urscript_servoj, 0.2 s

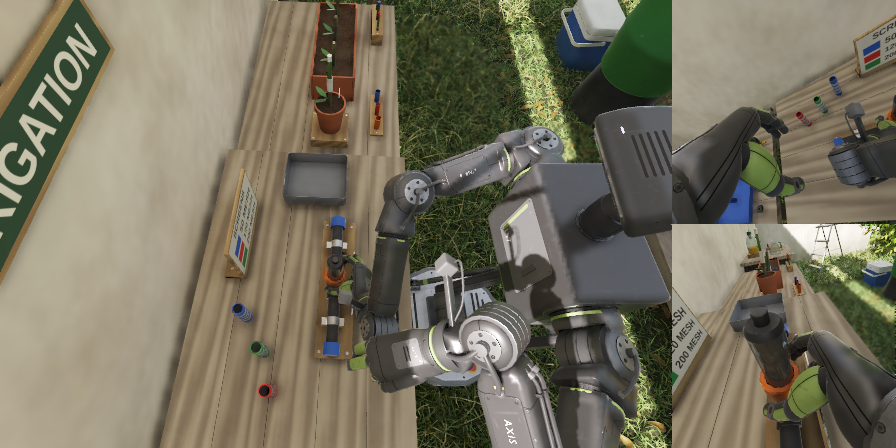R joints 93 -17 -117 67 -101 116 30, 494 -2 104, 64 -31 -71, -43 -90 1, 71, tips 15 4 125, 23 89 126, 6 89 125, -10 40 66, -22 39 59. L joints 115 54 -73 119 85 -105 71, 418 219 363, 0 0 -100, -99 -17 0, 68, tips 15 -6 125, 24 -88 126, 7 -88 125, -10 -40 66, -22 -39 59. Torso joints 403. Base. Camera 504 276 983, -1 -44 -90, -100 1 1
servoj([1.6176, -0.3001, -2.0379, 1.1629, -1.7647, 2.0296, 0.5305]) # right
rq_move(68) # right
set_thumb([0.015, 0.004, 0.125]) # right
set_index([0.023, 0.089, 0.126]) # right
set_middle([0.006, 0.089, 0.125]) # right
set_ring([-0.010, 0.040, 0.066]) # right
set_little([-0.022, 0.039, 0.059]) # right
servoj([2.0122, 0.9344, -1.2783, 2.0702, 1.4786, -1.8349, 1.2378]) # left
rq_move(75) # left
set_thumb([0.015, -0.006, 0.125]) # left
set_index([0.024, -0.088, 0.126]) # left
set_middle([0.007, -0.088, 0.125]) # left
set_ring([-0.010, -0.040, 0.066]) # left
set_little([-0.022, -0.039, 0.059]) # left
set_torso([0.403])
set_base([0.000, 0.000, 0.0000])

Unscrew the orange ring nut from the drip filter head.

servoj([1.6170, -0.3173, -2.0463, 1.1145, -1.7351, 2.0300, 0.5366]) # right
rq_move(67) # right
set_ring([-0.010, 0.040, 0.065]) # right
set_little([-0.021, 0.039, 0.059]) # right
servoj([2.0124, 0.9334, -1.2781, 2.0707, 1.4787, -1.8355, 1.2393]) # left
rq_move(74) # left
set_thumb([0.015, -0.005, 0.125]) # left
set_index([0.024, -0.089, 0.126]) # left
set_ring([-0.010, -0.040, 0.067]) # left
set_little([-0.021, -0.040, 0.059]) # left
set_base([0.000, 0.000, -0.0002])
